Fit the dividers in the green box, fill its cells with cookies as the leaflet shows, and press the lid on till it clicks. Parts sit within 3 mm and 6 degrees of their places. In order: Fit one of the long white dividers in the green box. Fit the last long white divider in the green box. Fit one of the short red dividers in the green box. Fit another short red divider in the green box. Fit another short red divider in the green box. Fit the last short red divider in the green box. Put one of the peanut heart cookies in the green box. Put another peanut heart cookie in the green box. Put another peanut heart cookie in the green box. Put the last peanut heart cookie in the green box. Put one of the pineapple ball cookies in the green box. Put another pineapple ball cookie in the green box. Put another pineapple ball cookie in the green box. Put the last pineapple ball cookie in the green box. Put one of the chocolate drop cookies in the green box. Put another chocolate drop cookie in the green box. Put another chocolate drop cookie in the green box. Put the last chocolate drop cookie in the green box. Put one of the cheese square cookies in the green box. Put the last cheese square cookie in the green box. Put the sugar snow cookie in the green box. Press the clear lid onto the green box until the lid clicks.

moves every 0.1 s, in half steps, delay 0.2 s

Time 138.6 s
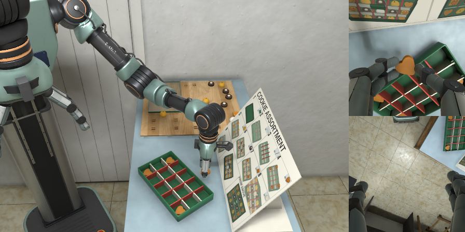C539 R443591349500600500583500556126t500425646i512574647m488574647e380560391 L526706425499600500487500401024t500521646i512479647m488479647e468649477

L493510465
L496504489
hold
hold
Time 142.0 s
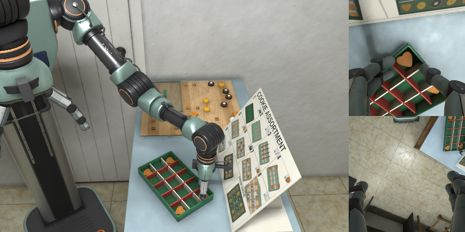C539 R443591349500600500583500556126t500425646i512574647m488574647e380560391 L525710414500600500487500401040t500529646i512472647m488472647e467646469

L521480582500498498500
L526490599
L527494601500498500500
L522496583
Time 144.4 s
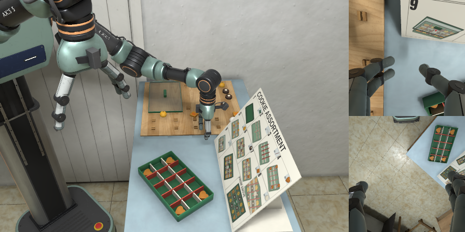C539 R462592370500600500569500572126t500425646i512574647m488574647e392560399 L531706479500600500510500400040t500529646i512472647m488472647e461648519

hold
hold
hold
hold
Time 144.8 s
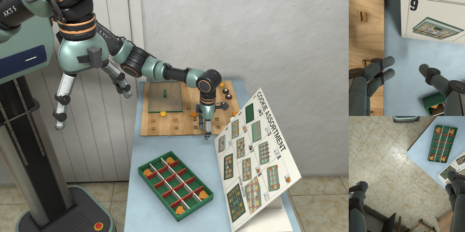C539 R462591371500600500569500572126t500425646i512574647m488574647e392560399 L531705480500600500510500400040t500529646i512472647m488472647e461648519

hold
L499496524
L501496550
L502496580500498500500
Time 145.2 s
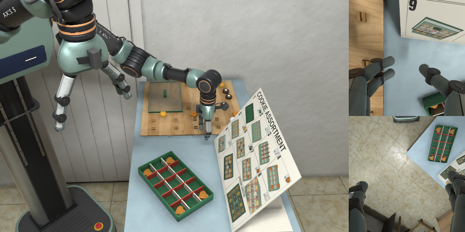C539 R462591371500600500569500572126t500425646i512574647m488574647e392560399 L531705483500600500510500400040t500529646i512472647m488472647e461648520

L503498598
L507498610500498500500
L507498610
L505498608500498500500
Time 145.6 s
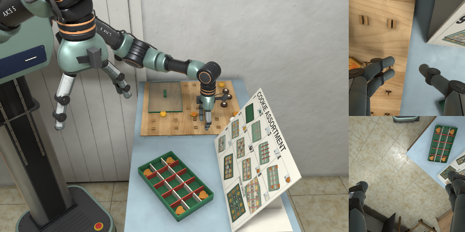C539 R462591371500600500569500572126t500425646i512574647m488574647e392560399 L533706503500600500511500401040t500529646i512472647m488472647e461644535

L505498608
L505502606500498500500
L505508598
L504518576
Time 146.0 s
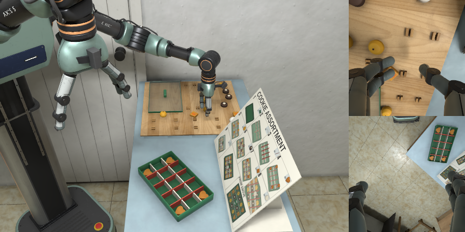C539 R462591371500600500569500572126t500425646i512574647m488574647e392560399 L535706522500600500512500401040t500529646i512472647m488472647e461635549

L501522548
L497516522
hold
hold
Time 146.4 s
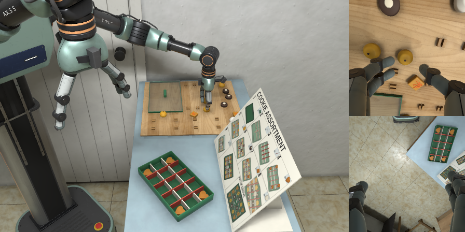C539 R462591371500600500569500572126t500425646i512574647m488574647e392560399 L536710534499600500513500401040t500529646i512472647m488472647e460633552

hold
L496506500
L496516500
L496522500
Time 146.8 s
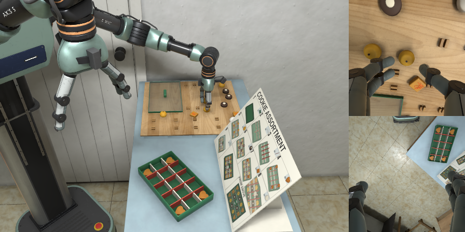C539 R462591371500600500569500572126t500425646i512574647m488574647e392560399 L536712534500600500512500401040t500529646i512472647m488472647e460633552

L496522500
L496518500
L496512500
L496504500
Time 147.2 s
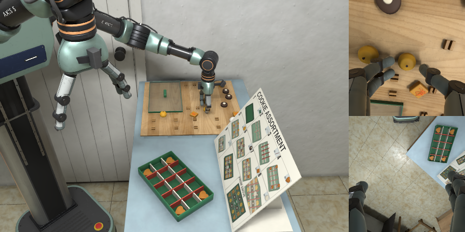C539 R462591371500600500569500572126t500425646i512574647m488574647e392560399 L536716534500600500512500401040t500529646i512472647m488472647e460636549

L496500500
hold
Lt500496500i500505500m500505500
Lt500495500m500506500
Lt500495500i500506500
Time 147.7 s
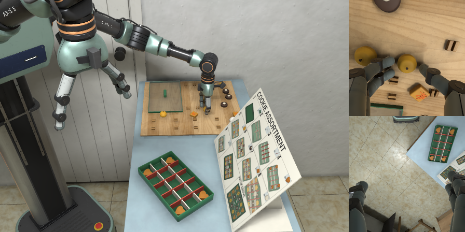C539 R462591371500600500569500572126t500425646i512574647m488574647e392560399 L536717534500600500513500401036t500527646i512474647m488474647e460637548

Lt500499500i500501500m500501500
Lt500496499i500504499m500504499
Lt500497500i500502500m500502500
Lt500497499i500503499m500503499
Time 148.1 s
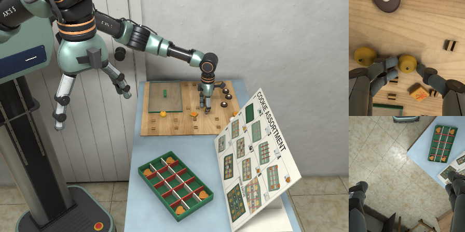C539 R462591371500600500569500572126t500425646i512574647m488574647e392560399 L536717534500600500513500401029t500524645i512477647m488478647e460637548

Lt500497499i500504499m500502499
Lt500496499i500505499m500503499
hold
hold
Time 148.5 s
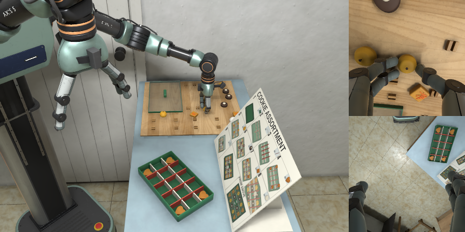C539 R462591371500600500569500572126t500425646i512574647m488574647e392560399 L536717534500600500513500401025t500522645i512478647m488481646e460637548

L496474500
L494454494
L487444474500498500500i500506498
L475452449500496500500
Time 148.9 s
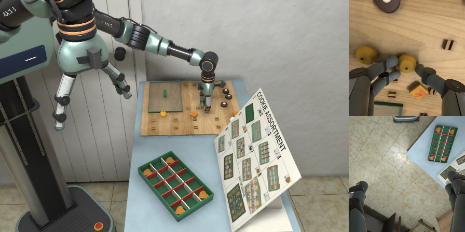C539 R462591371500600500569500572126t500425646i512574647m488574647e392560399 L536712533500600500513500401024t500521645i512478647m488482646e460634551

L466464421500494500500
L461480401500492500500
L457490389500492500500
L457494389500492500500
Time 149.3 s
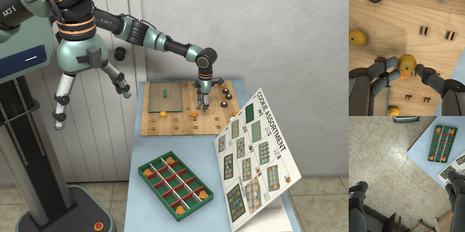C539 R461591371500600500569500572126t500425646i512574647m488574647e392560399 L530706519500600500516500401024t500522645i512479647m488482646e458635552

L455498389498492500500
L457498391498492500500
L455498389500492500500
L457496393500492502500
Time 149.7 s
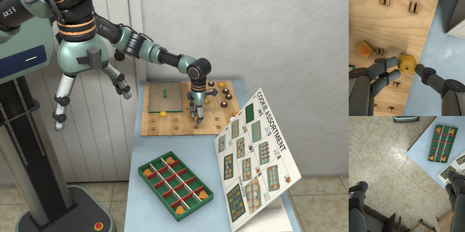C539 R462591371500600500569500572126t500425646i512574647m488574647e392560399 L521706496500600500522500402024t500522645i512479647m488482646e455646542

L457498389500490502500
L457498387500490500500
L457498389500492498500
L455496389500492500500
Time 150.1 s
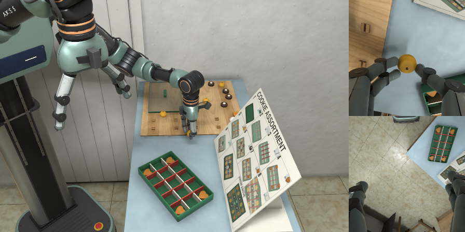C539 R462591371500600500569500572126t500425646i512574647m488574647e392560399 L513706473500600500529500404024t500522645i512479647m488482646e451656523

L457500393500492500500
L459504397500494500500
L466510417500494498500
L475512443
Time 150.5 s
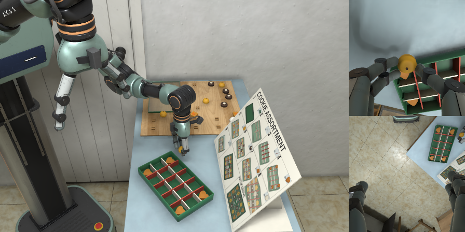C539 R462591371500600500569500572126t500425646i512574647m488574647e392560399 L504706451500600500534500406024t500522645i512479647m488482646e445660502

L487510472
hold
L498498502
hold
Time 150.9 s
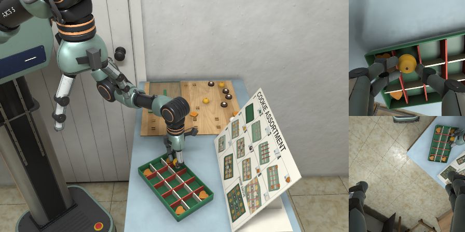C539 R462591371500600500569500572126t500425646i512574647m488574647e392560399 L502708443500600500535500406024t500522645i512479647m488482646e442660495

hold
hold
L498508500
L498518498
L498518498
